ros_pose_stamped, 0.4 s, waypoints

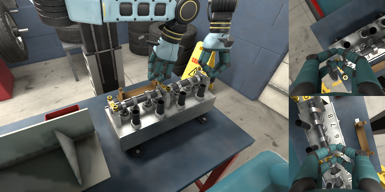R 418 45 196, -8 -27 -96, -95 30 0, 0, tips 19 -7 128, 19 5 127, -19 6 128, -19 -7 129. L 489 234 195, 26 -14 -96, -50 -87 -1, 0, tips 19 7 128, 19 -6 127, -19 -8 128, -19 6 128. Base. Camera 796 -202 509, -66 36 -66, 48 88 0
right_pose: {position: {x: 0.4184, y: 0.0448, z: 0.1958}, orientation: {x: 0.584, y: -0.798, z: 0.087, w: 0.116}}
right_gripper: {position: 0.0000}
right_thumb: {thumb_x: 0.0185, thumb_y: -0.0068, thumb_z: 0.1280}
right_index: {index_x: 0.0186, index_y: 0.0046, index_z: 0.1272}
right_middle: {middle_x: -0.0186, middle_y: 0.0063, middle_z: 0.1283}
right_ring: {ring_x: -0.0186, ring_y: -0.0068, ring_z: 0.1286}
left_pose: {position: {x: 0.4895, y: 0.2339, z: 0.1951}, orientation: {x: 0.956, y: -0.254, z: 0.143, w: 0.035}}
left_gripper: {position: 0.0000}
left_thumb: {thumb_x: 0.0185, thumb_y: 0.0070, thumb_z: 0.1281}
left_index: {index_x: 0.0186, index_y: -0.0057, index_z: 0.1274}
left_middle: {middle_x: -0.0186, middle_y: -0.0075, middle_z: 0.1282}
left_ring: {ring_x: -0.0186, ring_y: 0.0060, ring_z: 0.1280}
base: {forward: 0.0000, left: 0.0000, turn_left: 0.000}

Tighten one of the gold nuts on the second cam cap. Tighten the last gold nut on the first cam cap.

right_pose: {position: {x: 0.4121, y: 0.0477, z: 0.1923}, orientation: {x: 0.388, y: -0.909, z: 0.058, w: 0.138}}
right_gripper: {position: 0.0038}
right_thumb: {thumb_x: 0.0185, thumb_y: -0.0106, thumb_z: 0.1301}
right_index: {index_x: 0.0186, index_y: 0.0104, index_z: 0.1293}
right_middle: {middle_x: -0.0186, middle_y: 0.0072, middle_z: 0.1294}
right_ring: {ring_x: -0.0186, ring_y: -0.0078, ring_z: 0.1297}
left_pose: {position: {x: 0.4855, y: 0.2287, z: 0.1924}, orientation: {x: 0.874, y: -0.463, z: 0.132, w: 0.068}}
left_gripper: {position: 0.0032}
left_thumb: {thumb_x: 0.0185, thumb_y: 0.0100, thumb_z: 0.1294}
left_index: {index_x: 0.0186, index_y: -0.0095, index_z: 0.1294}
left_middle: {middle_x: -0.0186, middle_y: -0.0095, middle_z: 0.1292}
left_ring: {ring_x: -0.0186, ring_y: 0.0079, ring_z: 0.1290}
base: {forward: 0.0001, left: 0.0000, turn_left: 0.000}
